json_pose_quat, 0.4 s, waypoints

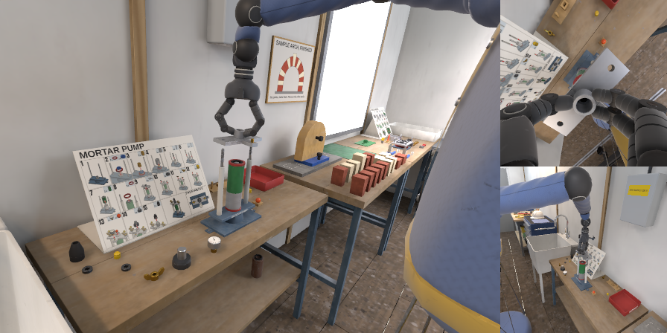R 750 -279 321, -1 0 -100, -81 -59 0, 25, tips 0 -26 158, 15 22 160, -15 23 160. Base. Camera 149 402 528, 59 -74 -33, -76 -65 9
{"arm": {"position": [0.750, -0.279, 0.321], "rotation": [0.000, 0.890, -0.455, -0.004], "gripper": 0.025, "thumb": [0.000, -0.026, 0.158], "index": [0.015, 0.022, 0.160], "middle": [-0.015, 0.023, 0.160]}, "base": [0.000, 0.000, 0.000]}

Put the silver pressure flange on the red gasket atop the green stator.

{"arm": {"position": [0.749, -0.278, 0.316], "rotation": [-0.001, 0.889, -0.457, -0.002], "gripper": 0.010, "thumb": [0.000, -0.014, 0.153], "index": [0.015, 0.012, 0.156], "middle": [-0.015, 0.011, 0.155]}}
